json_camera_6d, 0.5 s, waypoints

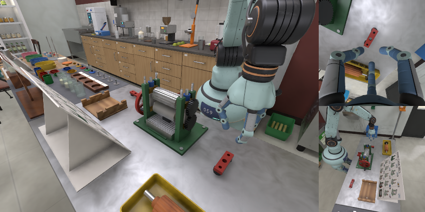R 208 64 397, 2 84 54, 72 36 -59, 43, tips 0 -29 146, 25 14 146, -26 14 147. Base. Camera 424, -1 -85 -52
{"arm": {"position": [0.208, 0.064, 0.397], "rotation": [0.689, -0.403, 0.602, 0.724, 0.361, -0.588], "gripper": 0.043, "thumb": [0.000, -0.029, 0.146], "index": [0.025, 0.014, 0.146], "middle": [-0.026, 0.014, 0.147]}, "base": [0.000, 0.000, 0.000]}

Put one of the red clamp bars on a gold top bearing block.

{"arm": {"position": [0.209, 0.175, 0.467], "rotation": [0.690, -0.392, 0.608, 0.724, 0.358, -0.590], "gripper": 0.043, "thumb": [0.000, -0.029, 0.146], "index": [0.025, 0.014, 0.146], "middle": [-0.026, 0.014, 0.147]}, "base": [0.000, 0.000, 0.000]}
